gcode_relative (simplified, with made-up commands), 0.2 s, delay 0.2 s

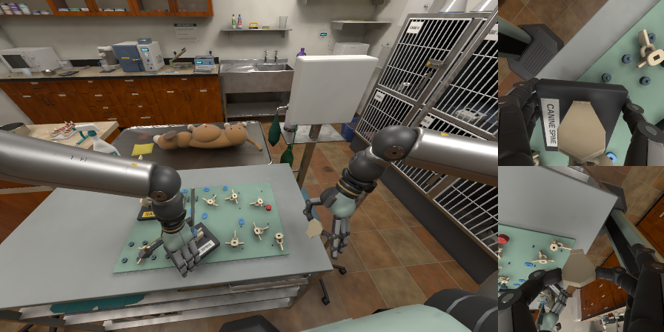R 348 -266 150, -17 40 -90, -95 -30 4, 40, tips 0 -33 130, 23 78 145, 0 25 131, -23 83 143. L 390 170 58, -10 14 -98, 80 61 1, 114, tips 0 66 146, 23 -65 147, 0 -65 147, -23 -66 147. Base. Camera 136 -15 636, 73 -13 -67, -18 -98 0

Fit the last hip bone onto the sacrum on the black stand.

T1 G91 G1 X0.0 Y0.0 Z0.0 A0.0 B0.0 C0.0 S25.7
T2 G91 G1 X6.7 Y5.7 Z-1.7 A-0.3 B0.0 C-5.3 S99.2
